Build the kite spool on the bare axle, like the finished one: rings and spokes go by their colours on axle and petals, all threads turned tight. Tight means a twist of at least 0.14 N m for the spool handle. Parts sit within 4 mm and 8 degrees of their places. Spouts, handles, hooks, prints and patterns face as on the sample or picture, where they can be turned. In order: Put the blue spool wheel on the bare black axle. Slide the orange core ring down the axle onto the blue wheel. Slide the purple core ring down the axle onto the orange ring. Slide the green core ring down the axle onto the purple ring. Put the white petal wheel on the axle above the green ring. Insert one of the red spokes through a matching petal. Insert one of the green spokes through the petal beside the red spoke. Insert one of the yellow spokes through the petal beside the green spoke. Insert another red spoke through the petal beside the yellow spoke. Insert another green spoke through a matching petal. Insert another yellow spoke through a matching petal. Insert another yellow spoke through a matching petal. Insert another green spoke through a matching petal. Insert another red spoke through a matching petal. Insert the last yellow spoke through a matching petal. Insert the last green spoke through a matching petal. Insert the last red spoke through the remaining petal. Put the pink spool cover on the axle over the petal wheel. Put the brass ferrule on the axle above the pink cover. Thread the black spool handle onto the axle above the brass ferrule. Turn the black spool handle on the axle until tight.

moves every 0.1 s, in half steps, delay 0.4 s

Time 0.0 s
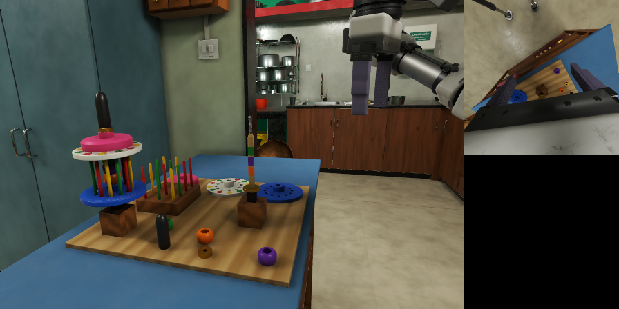C515 R554516368500600500438500422110e591484446

hold
R500496500
R500482500e500482500
R500466500e500464500
R500454500e500454500
R500446500e499452498
R500446500e499452498
R500454500e500454500
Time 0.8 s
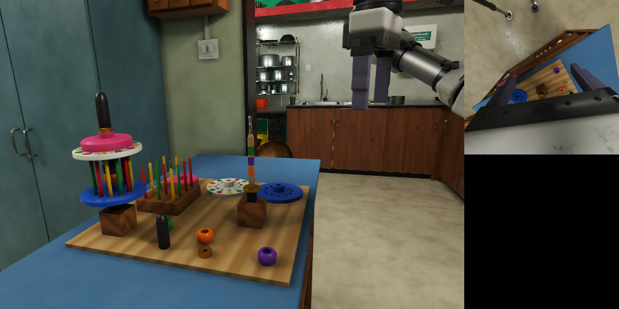C515 R553512368500600500438500422110e591480445

R500458500e500456500
R500462500e501458502
R500476500e501468502
hold
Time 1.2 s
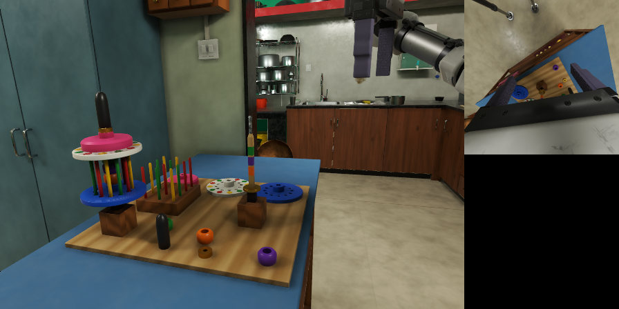C515 R554500368500600500438500422110e591470445

hold
hold
R500498500
hold
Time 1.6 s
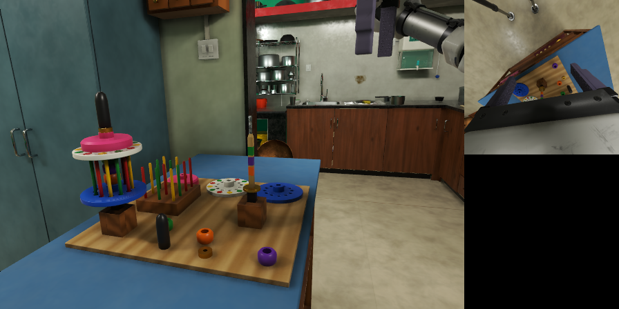C515 R554496368500600501438500422110e591463445

B501499501
B503496503
B507491506
B512486509
B517481513
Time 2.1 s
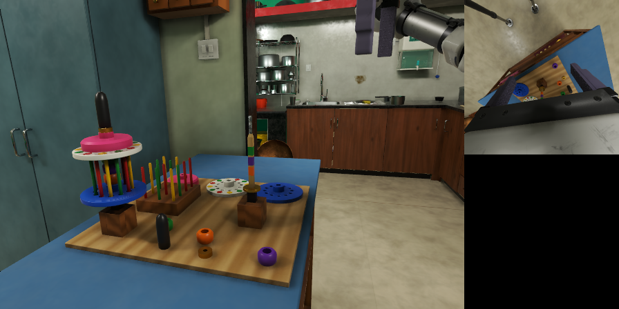C515 R554496368500600501438500422110e591463446

B521476517
B524472520
B527468522
B530465524
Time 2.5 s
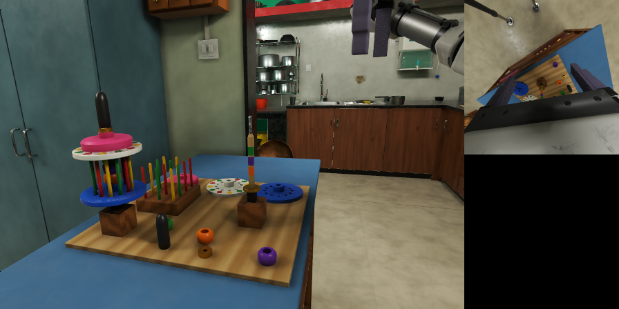C515 R552496372500600501440500420110e588463451

B532462526
B534461527
B536459528
B536459529
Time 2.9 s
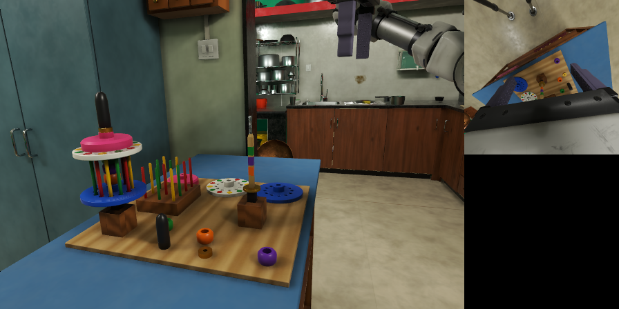C515 R549496382500600501445500416110e579463463

B536458530
B536459529
B535460528
B533462526
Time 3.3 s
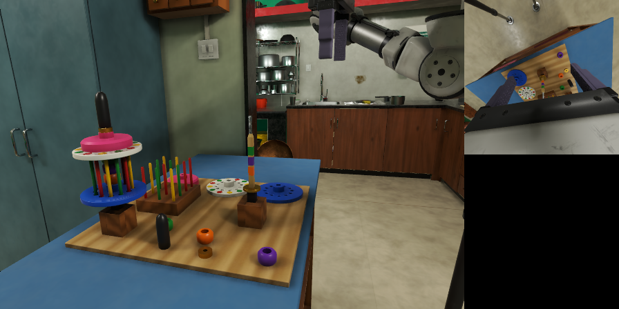C515 R544496395500600500452500412110e567463478

B531465525
B528468523
B525471520
B521475517
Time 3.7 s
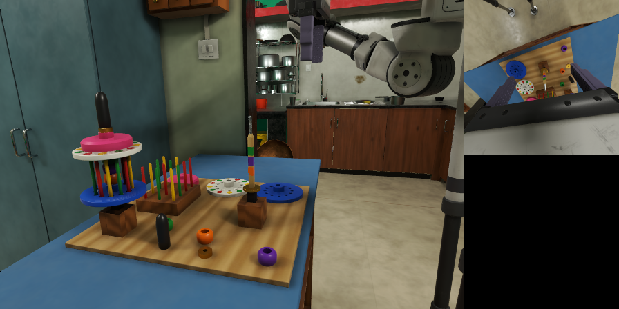C515 R537496409500600500461500408110e554463492

B517479514
B513484511
B509490508
B505495504
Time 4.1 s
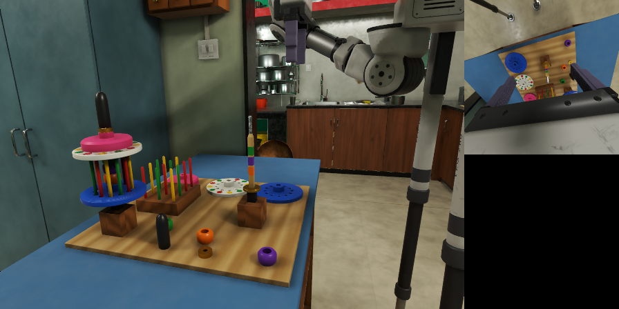C515 R532496417500600500466500406110e544463501

hold
hold
hold
hold
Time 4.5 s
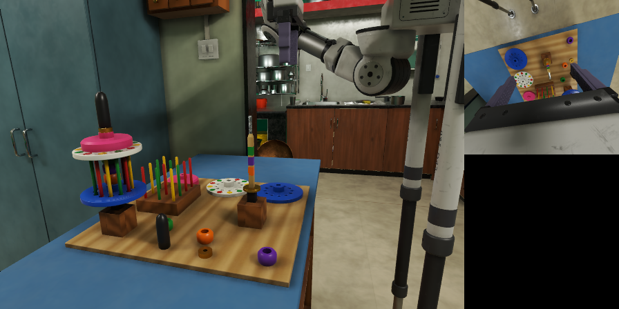C515 R530496419500600500468500405110e539463505

hold
E509505
E530517
E552530
E559534
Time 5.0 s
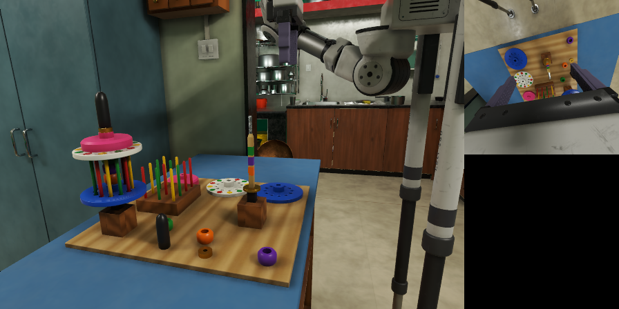C515 R531496419500600500468500405110e539463505

E545526
hold
hold
hold
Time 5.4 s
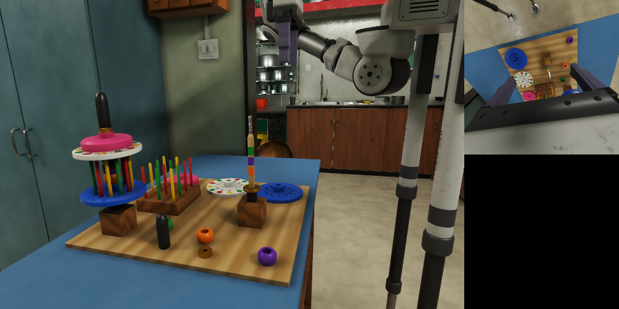C515 R531496419500600500468500405110e539463505

hold
hold
hold
R500514510498502496460
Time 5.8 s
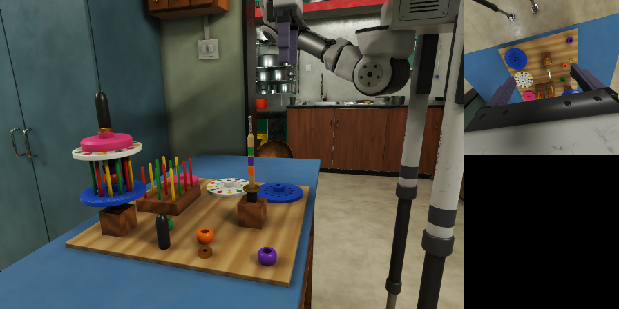C515 R531496419500600500468500405110e539463505

R501532522496506490460
R503554536495510484460
R502568548493510480460e530566557
R504578554491512478467e556554564
R504580556489514476500e564556562
R504580556489514476500e556574554
